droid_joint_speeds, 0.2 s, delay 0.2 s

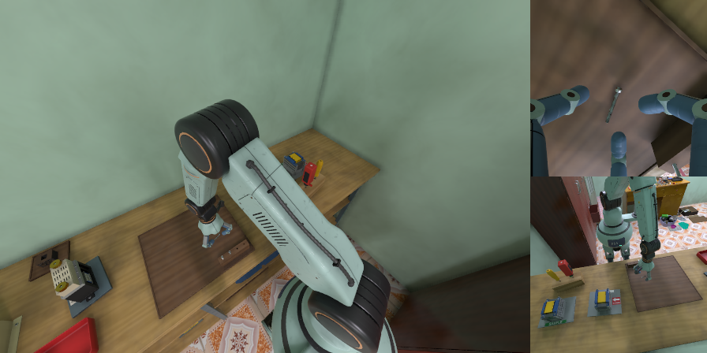R joints -18 42 113 -3 22 -165, 425 143 39, 0 0 -100, -99 -10 0, 56, tips 0 -45 145, 28 16 134, -27 16 134. Torso joints 316. Base. Camera 34 164 768, 55 -39 -73, -58 -82 0

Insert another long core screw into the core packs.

[0.00, 0.00, 0.00, 0.01, 0.00, -0.01, 0.81, 0.000, 0.028, -0.013, -0.006, -0.005, 0.000, 0.011, -0.005, -0.001, 0.000, 0.000, 0.000, 0.00]
